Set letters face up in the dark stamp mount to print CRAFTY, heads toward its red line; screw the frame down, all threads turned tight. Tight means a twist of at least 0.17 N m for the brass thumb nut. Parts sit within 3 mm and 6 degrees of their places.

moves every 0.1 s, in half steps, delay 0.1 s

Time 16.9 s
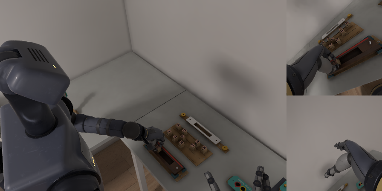C543 R540644331509496600598480491096t515488623i521606624m504606625r487607622l472604602e457700253 L491754437501600501419501441005t515468624i516439626m506456568r490459561l479460555e393709448

Lt501497499i500502499
Lt500501500i500501500
L500498500t500502500i500498500
Lt500503500i500497500
Lt500504500i500496500
Lt500504500i500495500m500500502r500500501l500500501
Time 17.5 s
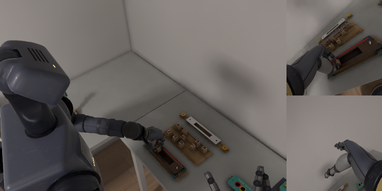C543 R540644331509496600598480491096t515488623i521606624m504606625r487607622l472604602e457700253 L491754437501600501419501441008t515470624i516437626m506456568r490459561l479460555e393709448

Li499496500r500500502l500500502
Lm500500502
Lm500500502r500500502l500500502
Lm500500502r500500502l500500502
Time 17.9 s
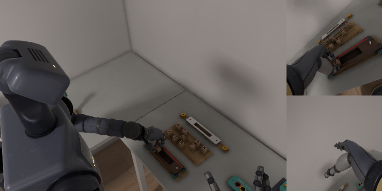C543 R540644331509496600598480491096t515488623i521606624m504606625r487607622l472604602e457700253 L491754437501600501419501441015t515474624i515432626m506456571r490459563l478460557e393709448

Lm500500502
L500496500m500500502r499500502
L500484500m500500502
L500470500m500500502l501501501e504494511
L515466511r500501501e518494517
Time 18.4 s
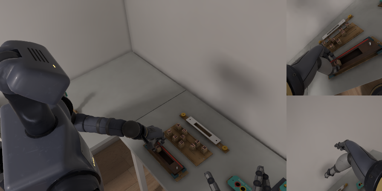C543 R540644331509496600598480491096t515488623i521606624m504606625r487607622l472604602e457700253 L491752437501600501419501441015t515474624i515432626m507457573r490459565l478460559e393709448

L539470529
L562482544
L577498553
L584508558498502500500
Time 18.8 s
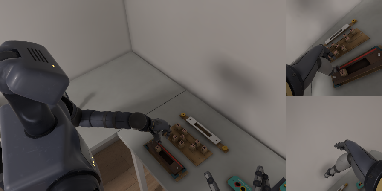C543 R539644331509496600598480491096t515488623i521606624m504606625r487607622l472604602e457700253 L500747443501600501419501441015t515474624i515432626m507457574r490460566l479461560e400708451

L584510560
L577508555500502500500
L567508547e559486510
L550506534
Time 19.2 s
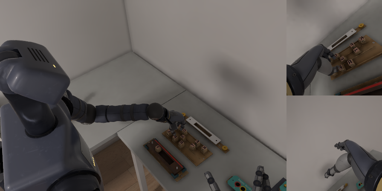C543 R540644332509497600598480491096t515488623i521606624m504606625r487607622l472604602e457700253 L517749455500600500419500442015t515474624i515432626m507457574r490460566l479461560e415707453

L532504524
L517502513500500500500
L507502505
hold
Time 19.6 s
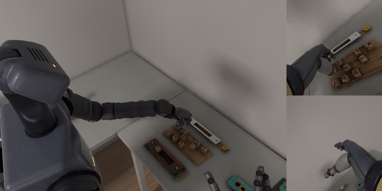C543 R540644332509496600598480491096t515488623i521606624m504606625r487607622l472604602e457700253 L524750460500600500419500442015t515474624i515432626m507457574r490460566l479461560e423705454

hold
hold
L500510502500502500500
L501520504502504500500
L501526504
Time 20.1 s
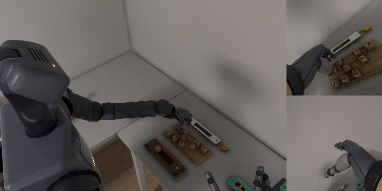C543 R540644331509496600598480491096t515488623i521606624m504606625r487607622l472604602e457700253 L524751460500600500418500443015t515474624i515432626m507457574r490460566l479461560e423705454

L500526502500502500500
L500522500
L500514500
L500506500
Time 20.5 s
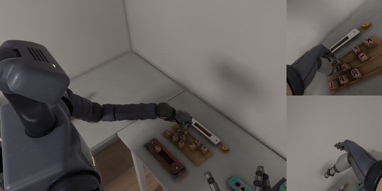C543 R540644332509496600598480491096t515488623i521606624m504606625r487607622l472604602e457700253 L524756460500600500417500444015t515474624i515432626m507457574r490460566l479461560e423705453

hold
hold
Lt500495500i500506500
hold
Li500506500
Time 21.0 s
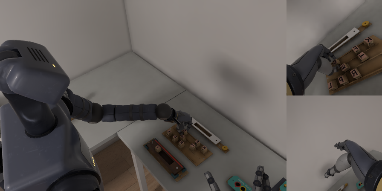C543 R540644331509496600598480491096t515488623i521606624m504606625r487607622l472604602e457700253 L524757460500600500417500444014t515473624i515433626m507457574r490460566l479461560e423706452

Lt500496500i501506500
Lt500496500i501506500
Lt500499500i500503499
Lt501495499i501506498m500500499r500499499l500500499
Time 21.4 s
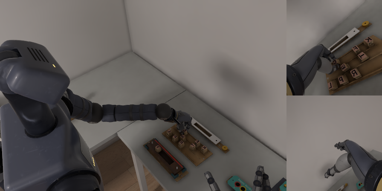C543 R540644331509496600598480491096t515488623i521606624m504606625r487607622l472604602e457700253 L524757460500600500417500444007t515469625i515439626m507456574r490460566l479461560e423706452

Lm500500497r500500497l500500497
L500494500t501493498i501506498
L500484500m500500497r500500497l501500497
L500468500m500500497r500500497l501499498
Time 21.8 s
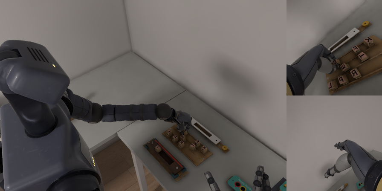C543 R540644332509496600598480491096t515488623i521606624m504606625r487607622l472604602e457700253 L524756460500600500417500444006t515469625i516440626m507456572r490460564l479461557e423706452

L498456500
L493454487m500500497r500499498l500499499
L482462461
L468476437
